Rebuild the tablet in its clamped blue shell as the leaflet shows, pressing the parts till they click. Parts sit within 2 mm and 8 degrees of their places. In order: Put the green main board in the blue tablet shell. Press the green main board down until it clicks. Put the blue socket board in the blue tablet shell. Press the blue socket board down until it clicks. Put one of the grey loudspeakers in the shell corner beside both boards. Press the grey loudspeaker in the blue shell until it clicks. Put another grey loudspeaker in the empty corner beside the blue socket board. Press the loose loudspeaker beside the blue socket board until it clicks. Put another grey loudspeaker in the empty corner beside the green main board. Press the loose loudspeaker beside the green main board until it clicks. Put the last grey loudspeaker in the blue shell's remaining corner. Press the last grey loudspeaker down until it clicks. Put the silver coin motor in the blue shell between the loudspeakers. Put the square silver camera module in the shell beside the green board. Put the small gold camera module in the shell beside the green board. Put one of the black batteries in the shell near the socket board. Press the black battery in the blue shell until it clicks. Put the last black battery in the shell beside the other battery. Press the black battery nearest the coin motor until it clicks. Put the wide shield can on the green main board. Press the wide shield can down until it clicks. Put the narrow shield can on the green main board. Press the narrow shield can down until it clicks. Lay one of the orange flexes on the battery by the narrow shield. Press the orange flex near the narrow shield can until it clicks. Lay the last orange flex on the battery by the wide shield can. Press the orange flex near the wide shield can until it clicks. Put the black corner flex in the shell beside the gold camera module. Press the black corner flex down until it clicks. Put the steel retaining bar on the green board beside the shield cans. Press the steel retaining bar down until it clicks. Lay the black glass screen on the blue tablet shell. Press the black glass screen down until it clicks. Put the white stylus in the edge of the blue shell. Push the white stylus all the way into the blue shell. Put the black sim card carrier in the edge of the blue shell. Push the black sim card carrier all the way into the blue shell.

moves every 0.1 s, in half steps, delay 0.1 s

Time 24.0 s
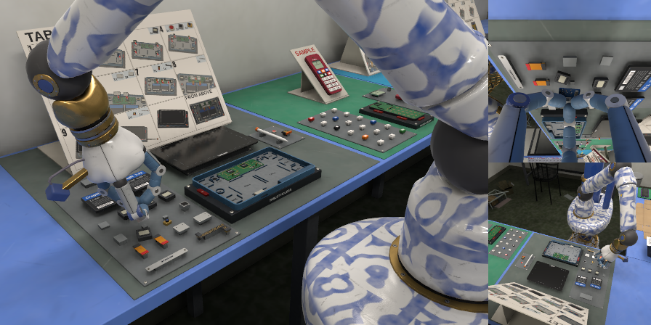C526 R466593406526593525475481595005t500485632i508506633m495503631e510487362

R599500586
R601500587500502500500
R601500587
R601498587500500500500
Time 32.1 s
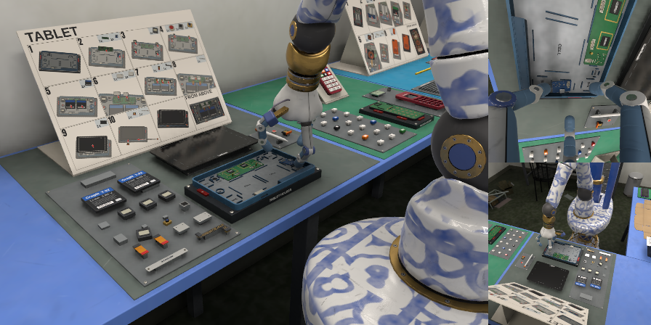C526 R524595456492597521465478591068t500458644i537521644m464521644e546473392

R494502508t500499501
R495502506
R495502506
R495502506
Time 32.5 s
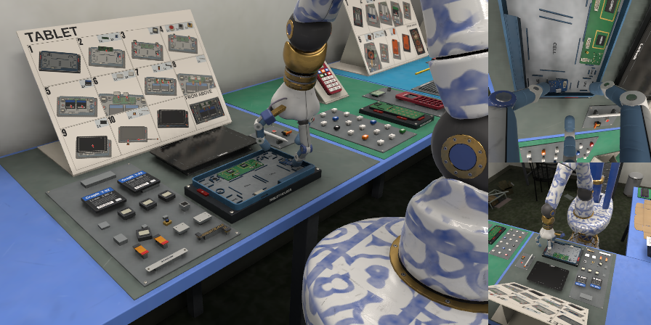C526 R523595458492598520464478591068t500457644i537521644m464521644e545473393

hold
Rt500502500
R497502501
R498494499t500503500
R500484500t500504500
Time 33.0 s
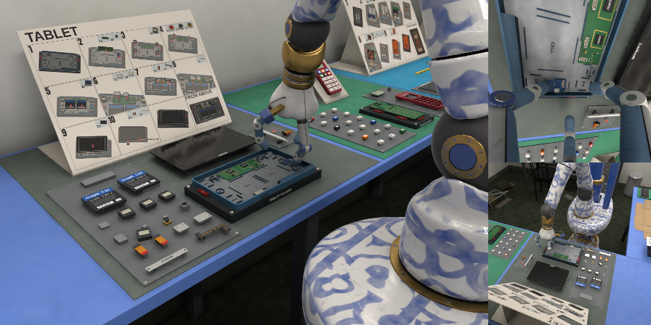C526 R522595458492598520464478591069t500456645i537521644m464521644e545473393

R500478500
R503480499t500501500
R501488498t500499500
hold
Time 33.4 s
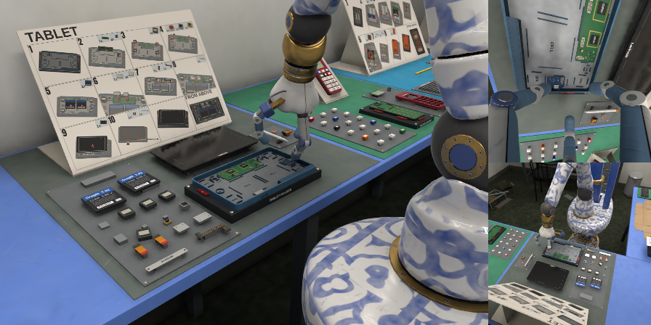C526 R523591458492597521465477591067t500459645i537521644m464521644e547472390

hold
hold
R505504496
R509508491
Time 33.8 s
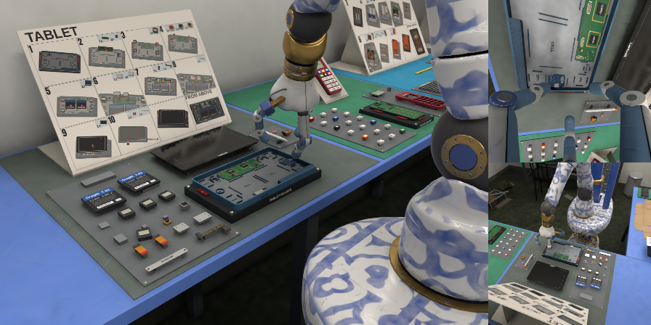C526 R523591457492597521465477591068t500458645i537521644m464521644e547472390

R508512493
R504516497
R500518500
R500516500
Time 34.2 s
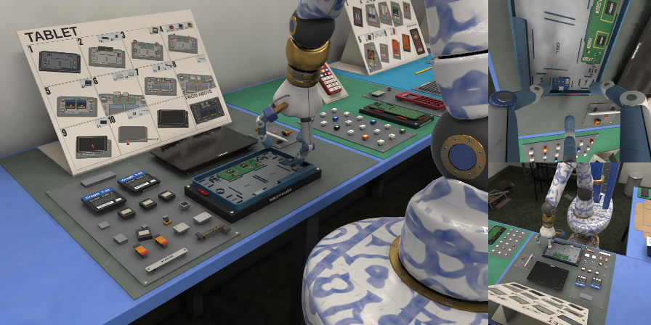C526 R524594457492597521464477591068t500458645i537521644m464521644e547472392

hold
hold
R498502504t500499500
R495502506
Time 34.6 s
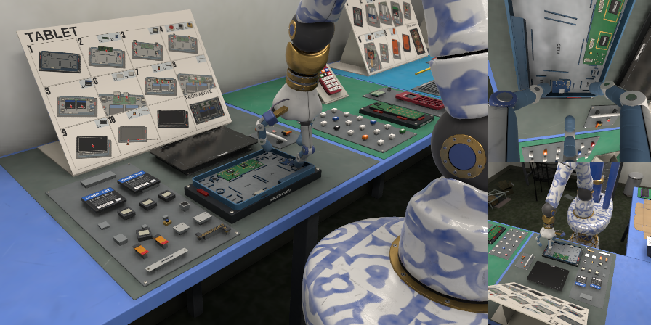C526 R524595457492597521465478591068t500458644i537521644m464521644e546473392

R494502508t500499500
R494502508
R494502508
R492502507
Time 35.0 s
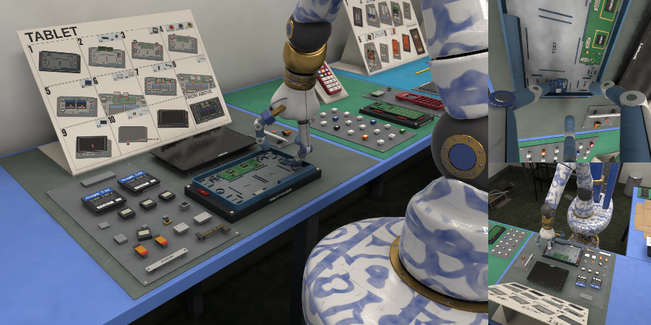C526 R523595458492598520464478591069t500457644i537521644m464521644e545473393

hold
Rt500502500
Rt500503500
R496502503t500504500
R496494503
R497484501t500505500
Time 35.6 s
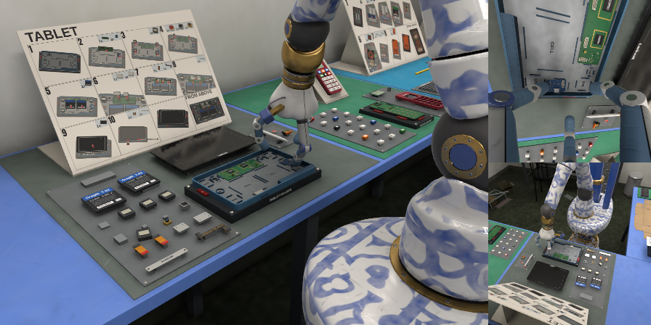C526 R522595458492598520464478591070t500455644i537521644m464521644e545474393

R500478500t500506500
R503480499t500503500
R501488498t500499500
hold
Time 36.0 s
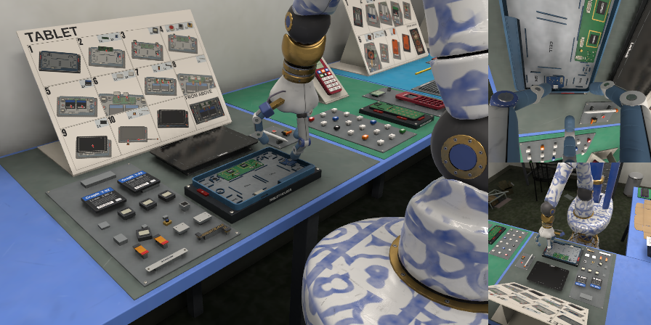C526 R522591458492597521465477591066t500460644i537521644m464521644e547472391

hold
Rt500499500
hold
R507502495
R512506490
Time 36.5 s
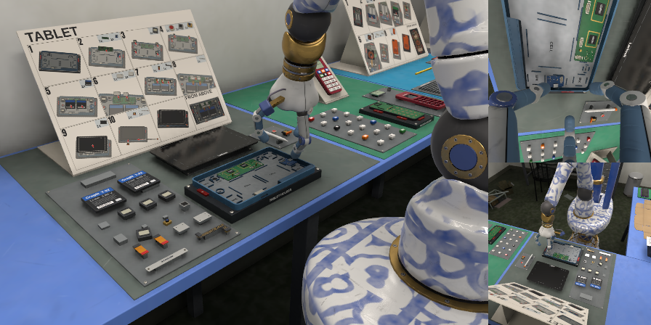C526 R522591458492597521465477591068t500458644i537521644m464521644e547472391

R509512491
R502516496
R500518500
R502516501
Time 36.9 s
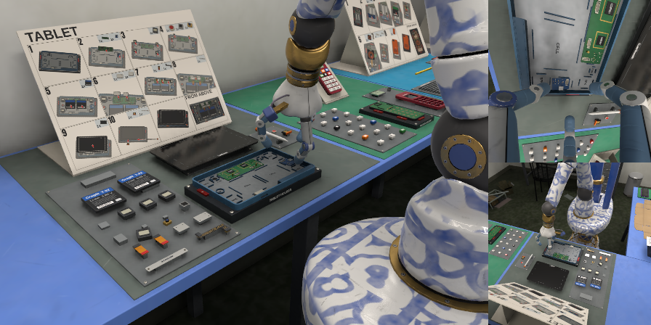C526 R524594457492597521464477591068t500458644i537521644m464521644e547472392

hold
R500502500
R496502503
R495502506
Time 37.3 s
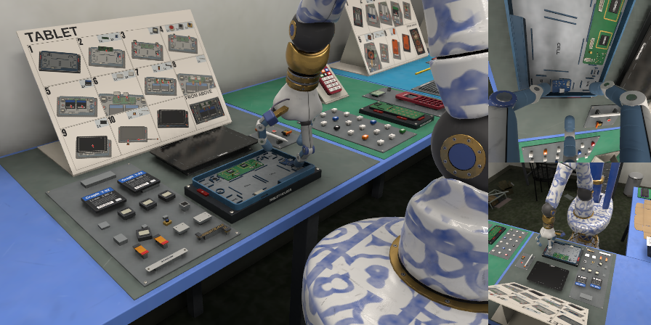C526 R524595457492597521465478591068t500459644i537521644m464521644e546473392

R492502507
R492502507
R492502507
R494502508
